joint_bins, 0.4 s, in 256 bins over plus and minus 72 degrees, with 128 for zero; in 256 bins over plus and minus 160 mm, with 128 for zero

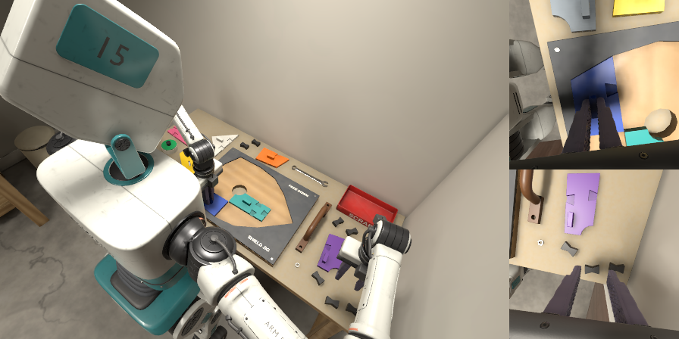R joints 75 107 -71 114 -84 93 4, 280 -519 136, 0 0 -100, 8 -100 0, 44. L joints 101 12 -110 121 90 -70 17, 289 15 41, 0 0 -100, 100 0 0, 11. Torso joints 391. Base. Camera -87 -414 882, 55 34 -76, 58 -81 5

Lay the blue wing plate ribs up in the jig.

128 128 128 128 128 128 128 88 128 128 128 128 128 128 128 50 128 128 128 128
